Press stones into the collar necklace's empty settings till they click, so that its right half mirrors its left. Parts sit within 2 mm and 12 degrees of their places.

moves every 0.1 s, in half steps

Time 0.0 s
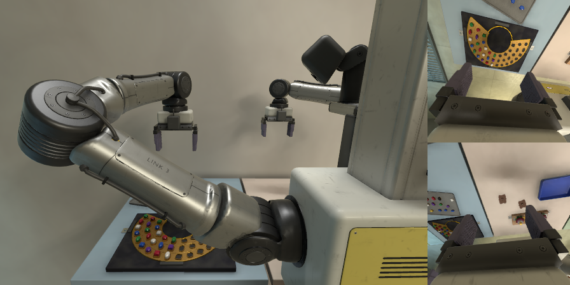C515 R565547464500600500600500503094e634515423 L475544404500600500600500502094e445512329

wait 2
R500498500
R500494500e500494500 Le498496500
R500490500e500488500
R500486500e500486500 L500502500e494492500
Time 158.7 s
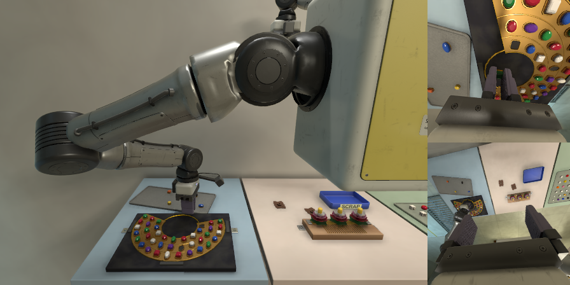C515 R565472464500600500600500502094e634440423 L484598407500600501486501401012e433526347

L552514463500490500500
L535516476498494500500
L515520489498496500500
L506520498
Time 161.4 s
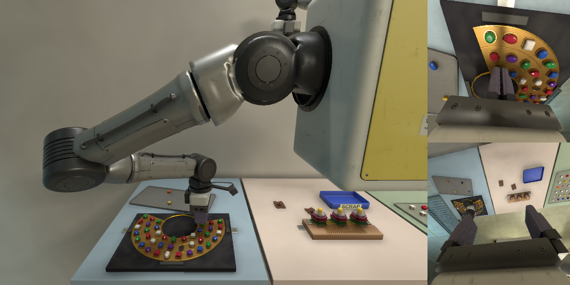C515 R565472464500600500600500502094e634440423 L492603401500600500491500400000e436532346

hold
L500506500
L500514500
L500520500
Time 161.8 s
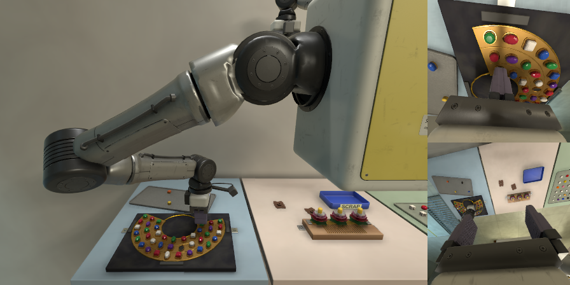C515 R565472464500600500600500503094e634440423 L492604401500600500491500400000e436533346

L500522500
L500526500
L500530500
hold
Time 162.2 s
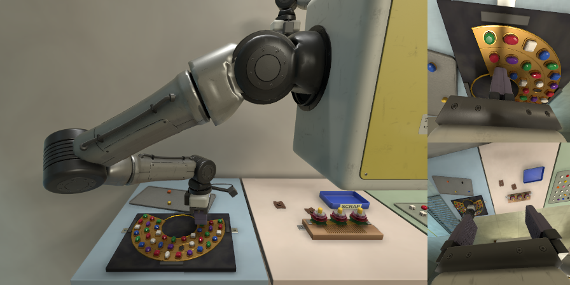C515 R564472464500600500600500503094e634440423 L492604401501600500491500400000e437533346

L500532500
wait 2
L500502500
L500478504500500502521
L499466518
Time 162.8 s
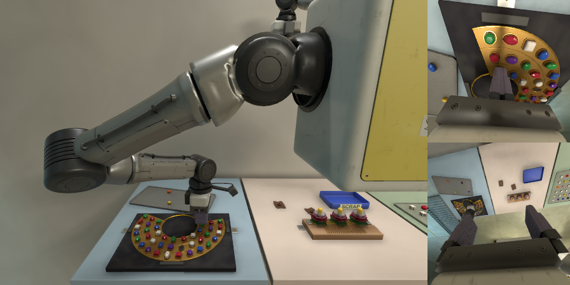C515 R565472464500600500600500502094e634441423 L492603401500600500491500400000e436533346

L496470538
L497484562500498500500
L498496578
L496502584
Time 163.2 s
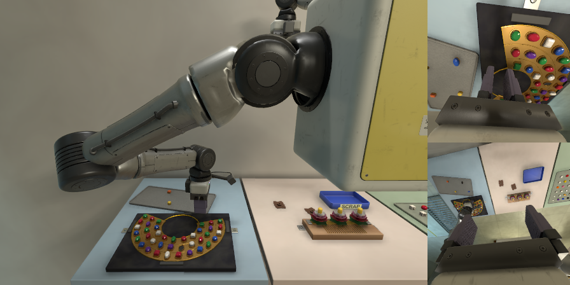C515 R565472464500600500600500502094e634440423 L491599413500600500492500400021e439536353

L494506584
L496510580502498500500
L497514570
L497518552
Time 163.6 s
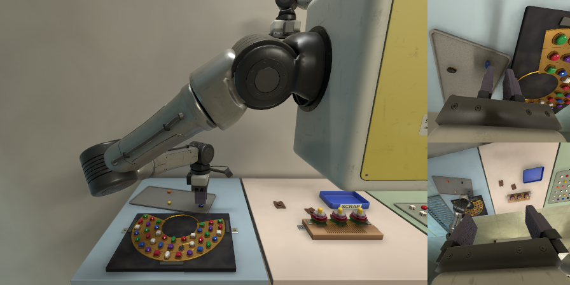C515 R565472464500600500600500502094e634440423 L490601430500600500493500400021e445543362

L498520534
L499520516
L500518504
L500512500
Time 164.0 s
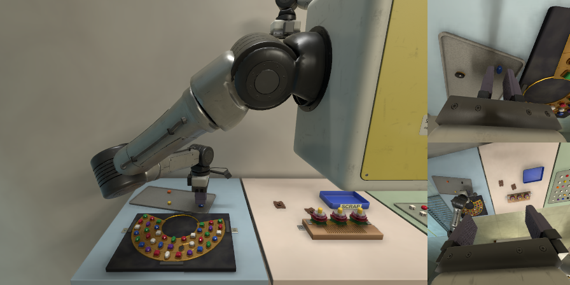C515 R565472464500600500600500503094e634440423 L490604435500600500493500400021e448546365

hold
hold
hold
L500512498
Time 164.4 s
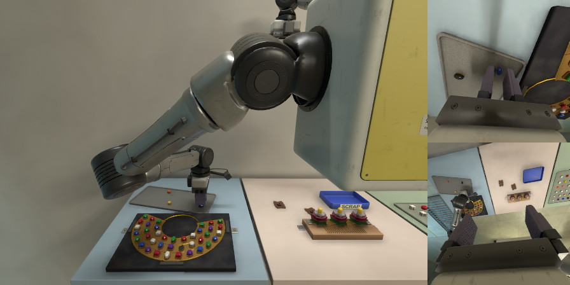C515 R565472464500600500600500503094e634440423 L490605435500600501493501400021e448546365

L500522498
L500520500
L500510502
hold
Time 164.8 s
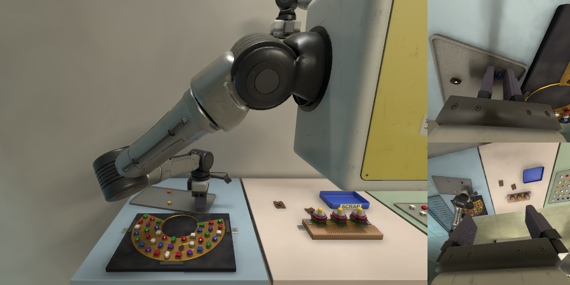C515 R565472464500600500600500502094e634440423 L490609435500600501493501400021e449548365

L500502500
L500502498498500500479
hold
L500498500500500500500
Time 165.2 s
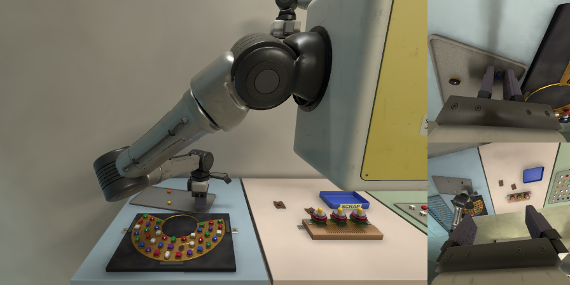C515 R565472464500600500600500502094e634440423 L490609434500600500493500400021e449548365

hold
L500500500
hold
hold
hold
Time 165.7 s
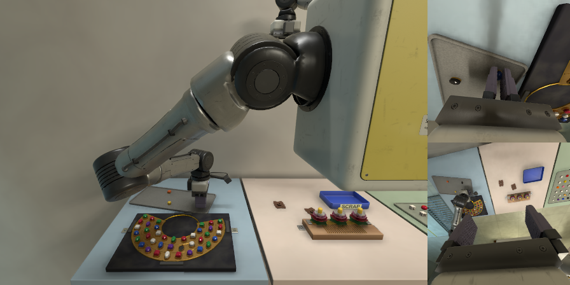C515 R565472464500600500600500502094e634440423 L490609434500600500493500400010e449548365

L500482500
L500466500500498500500
L498464492500490500500
L495474478500480500500
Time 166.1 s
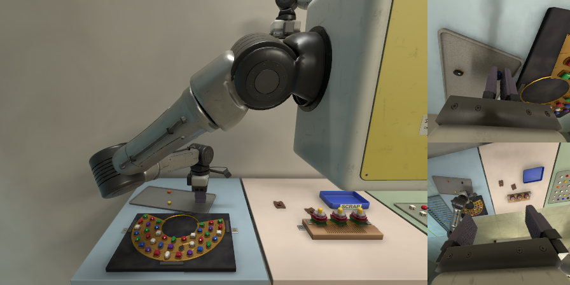C515 R565472464500600500600500502094e634440423 L490603433500600500498500400010e447546365

L494482462500470500500
L492486452500464500500
L491488448500462500500
L489490448500462500500
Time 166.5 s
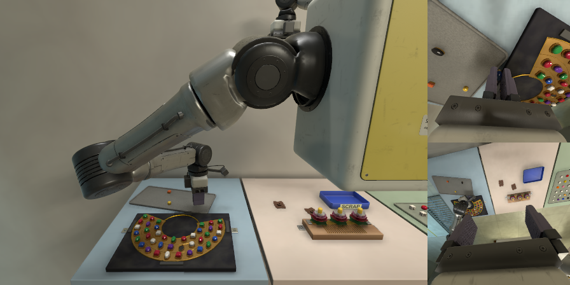C515 R565472464500600500600500503094e634440423 L488600423500600501524501403010e443542357

L491492448498464498500
L491492448498464498500
L492494450500462500500
L489496448500462500500
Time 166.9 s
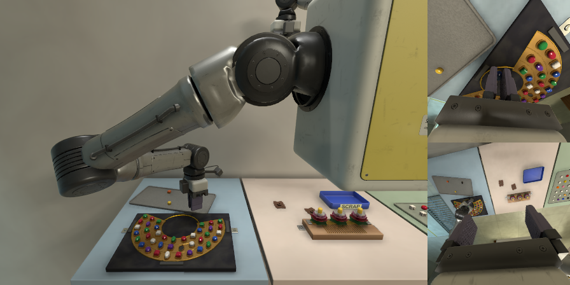C515 R565472464500600500600500502094e634440423 L486598412500600501550500413010e438537349

L491496448500464500500
L492496450500464500500
L492498450500462500500
L489498448500462500500
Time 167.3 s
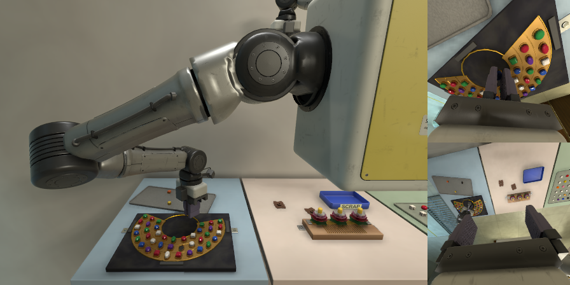C515 R565472464500600500600500502094e634440423 L484597401500600501572501430010e434529342

L489500448500462500500
L489502448498462500500
L491502448498464500500
L491502448500464500500
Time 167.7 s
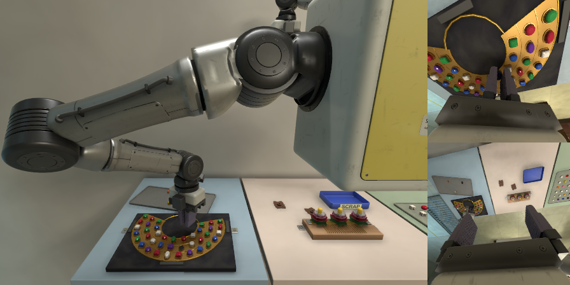C515 R565472464500600500600500502094e634440423 L482598390500600500588500452010e431519337

L489504448500462500500e486446493
L490504450500462500500e488448499
L492506454500462500500
L494508460500464498500
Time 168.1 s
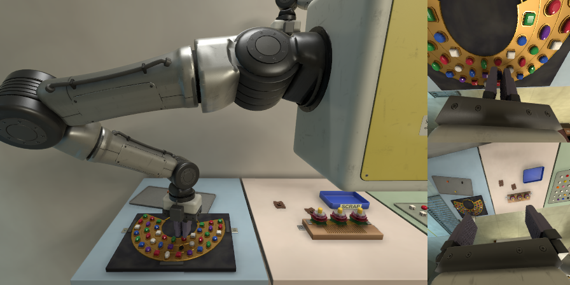C515 R565472464500600500600500502094e634440423 L481599380500600500598500479010e428508337

L494512468500472498500
L495514478500480500500
L498518490
L500520498
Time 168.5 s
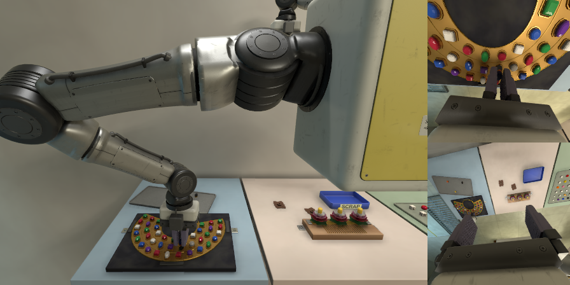C515 R565472464500600500600500502094e634440423 L480602376500600500600500491010e428506337

hold
L500504500
L500500500
hold
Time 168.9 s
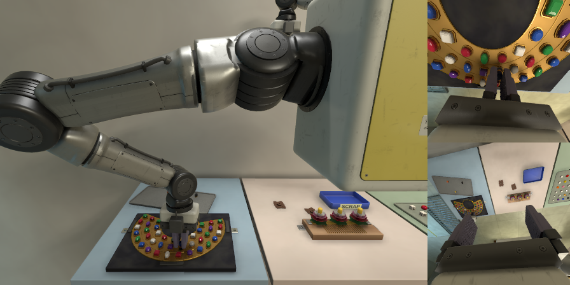C515 R565472464500600500600500502094e634440423 L480603376500600500600500491010e428508335

L502500500500498500500
L500504500
L500510500
L500512500
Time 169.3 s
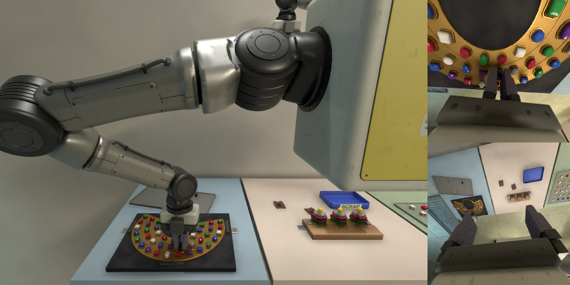C515 R565472464500600500600500503094e634440423 L480605376500600500600500492010e429510334

L500510500500500500510
L500504500500500500504
hold
hold
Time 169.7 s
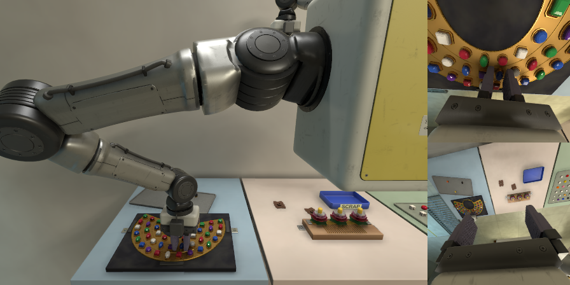C515 R565472464500600500600500502094e634440423 L480605376500600500600500492020e429512333

hold
hold
L500498500
L498490500
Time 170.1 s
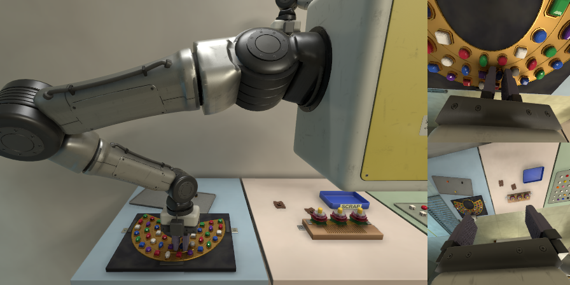C515 R565472464500600500600500502094e634440423 L480605376500600500600500492014e429511333

L498482500
L500486500
L502494500
hold
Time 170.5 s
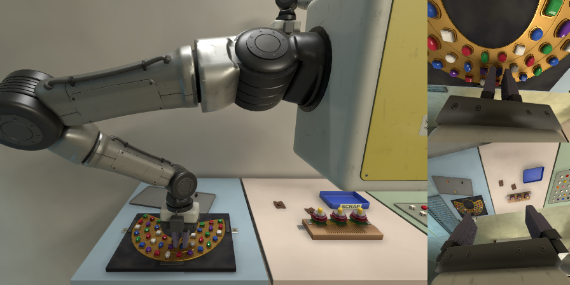C515 R565472464500600500600500503094e634440423 L480603376500600500600500492014e428508336

L500500500500500500485
hold
hold
L500500500
hold
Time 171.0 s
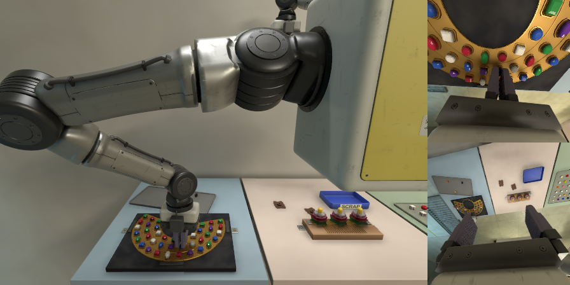C515 R565472464500600500600500502094e634440423 L480603376500600500600500492001e428508336

hold
hold
L500506500
L500514500
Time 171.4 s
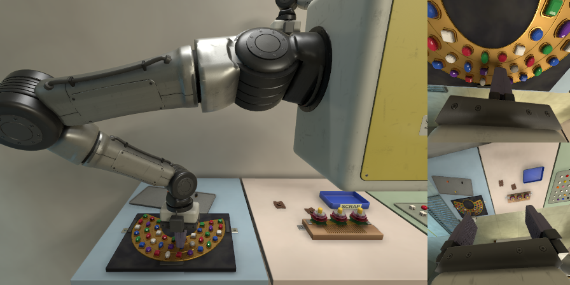C515 R565472464500600500600500502094e634440423 L480603376500600500600500492000e428508335

L500520500
L500522500
L500526500
L500530500
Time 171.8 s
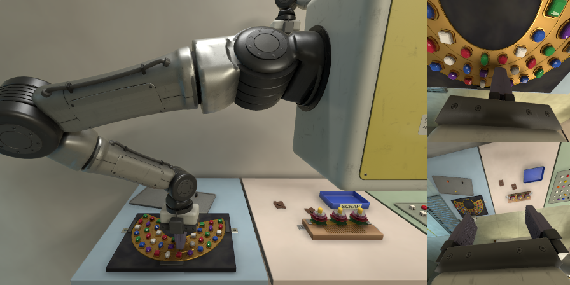C515 R564472464500600500600500503094e634440423 L480604376500600500600500491000e429511333

hold
hold
L500502500
L498476500500500502540
